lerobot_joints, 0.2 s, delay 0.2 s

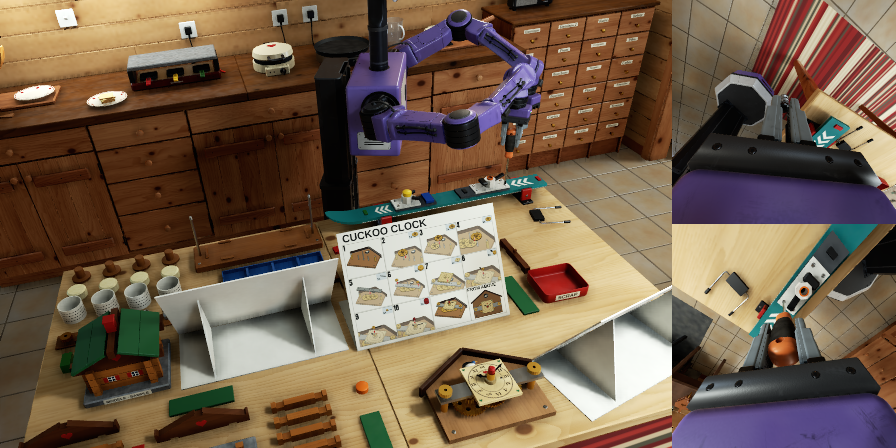R joints 100 37 90 101 58 121 129, 469 -118 228, -2 -4 -100, -96 28 1, 32. L joints 117 29 56 88 -39 -87 -62, 535 141 168, 0 0 -100, 70 -71 0, 12. Torso joints 735. Base. Camera 245 -1825 1078, -17 80 -57, 98 17 -6
{"right_j1.pos": 100.2, "right_j2.pos": 36.9, "right_j3.pos": 90.5, "right_j4.pos": 100.6, "right_j5.pos": 58.2, "right_j6.pos": 121.3, "right_j7.pos": 128.8, "right_grip.pos": 35, "left_j1.pos": 117.0, "left_j2.pos": 28.9, "left_j3.pos": 56.4, "left_j4.pos": 88.3, "left_j5.pos": -39.1, "left_j6.pos": -86.8, "left_j7.pos": -61.6, "left_grip.pos": 13, "t1.pos": 735.1, "forward.pos": 0.0, "left.pos": 0.0, "turn_left.pos": 0.0}

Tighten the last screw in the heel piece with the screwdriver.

{"right_j1.pos": 102.3, "right_j2.pos": 36.8, "right_j3.pos": 89.2, "right_j4.pos": 100.8, "right_j5.pos": 59.6, "right_j6.pos": 120.7, "right_j7.pos": 118.9, "right_grip.pos": 0, "left_j1.pos": 117.0, "left_j2.pos": 28.9, "left_j3.pos": 56.4, "left_j4.pos": 88.3, "left_j5.pos": -39.1, "left_j6.pos": -86.8, "left_j7.pos": -61.6, "left_grip.pos": 0, "t1.pos": 735.2, "forward.pos": 0.0, "left.pos": 0.0, "turn_left.pos": 0.0}
